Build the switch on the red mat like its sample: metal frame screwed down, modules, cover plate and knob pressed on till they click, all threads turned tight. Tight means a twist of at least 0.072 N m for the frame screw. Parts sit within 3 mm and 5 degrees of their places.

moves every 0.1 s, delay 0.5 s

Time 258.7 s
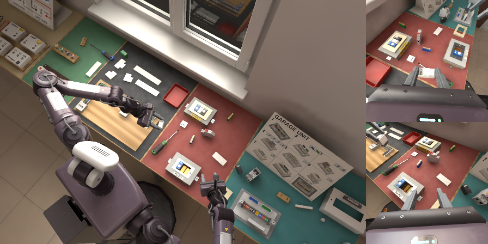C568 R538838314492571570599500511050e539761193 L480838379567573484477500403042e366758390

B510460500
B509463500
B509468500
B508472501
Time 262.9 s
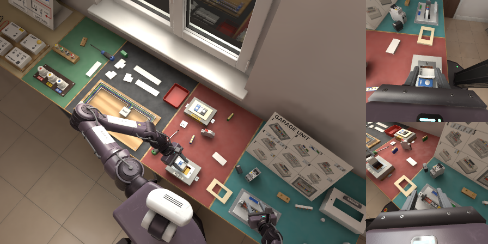C568 R583838284492571570599500512050e582761166 L504855332556573461444499417042e403758357

L499505500
L499505499
L499504499
L499504499
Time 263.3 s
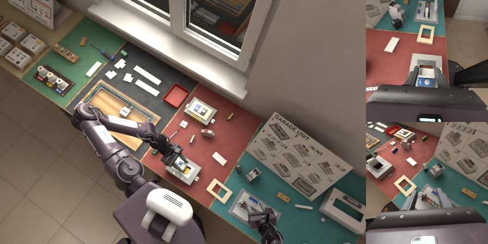C568 R583838284492571570599500512050e582761166 L504857332556573461444499417042e405759359

L499505499
L500505499
L500505500
L499505500
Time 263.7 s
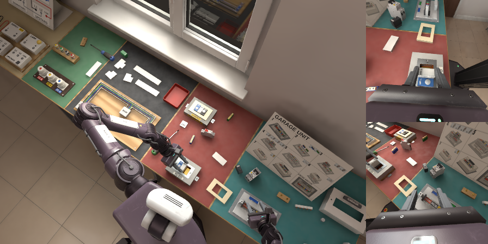C568 R583838284492571570599500512050e582761166 L504860332556573461444499417042e406760359

L499505499
L499504499
L499504499
L500504499
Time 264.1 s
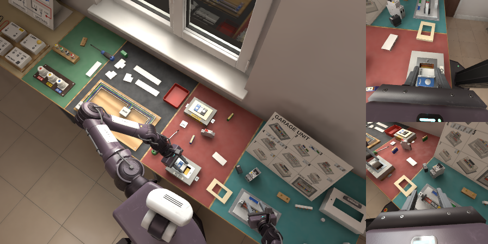C568 R583838284492571570599500512050e582761166 L504862332556573461444499417042e407761361

L499499499
L499499500
hold
hold
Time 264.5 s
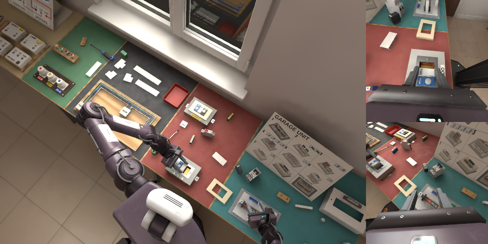C568 R583838284492571570599500512050e582761166 L503864332556573461444499417042e408762361

hold
hold
hold
L499502499
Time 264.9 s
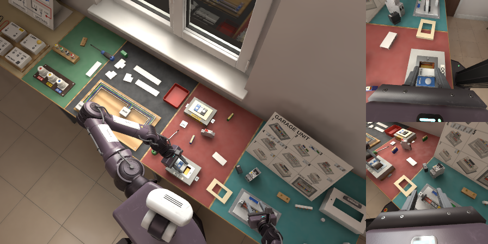C568 R583838284492571570599500512050e582761166 L504864332556573461444499417042e408762361

L499504499
L499507500
L499510500
L499513500
L499514500
L499514500
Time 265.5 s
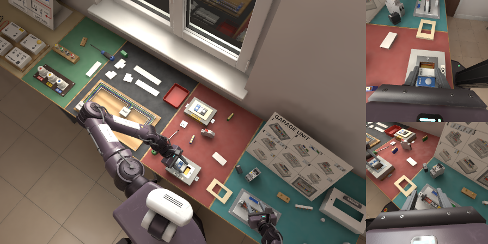C568 R583838284492571570599500512050e582761166 L504864332557573461444500417042e409762361

L499514500501500502500
hold
hold
L499504500
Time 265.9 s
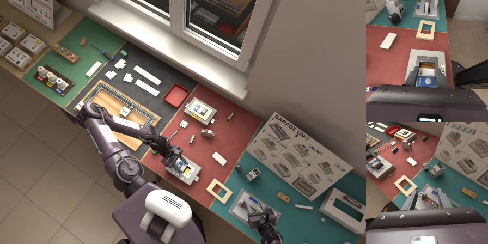C568 R583838284492571570599500512050e583761166 L504864332558572460443500418042e409762362

L499496500501500503515
L499494499501500502500
hold
hold
hold
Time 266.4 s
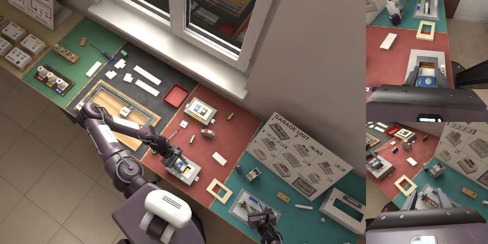C568 R583838284492571570599500512050e583761166 L504864332558571460443500418042e409762362

hold
L500499500
L500492500
L500483500
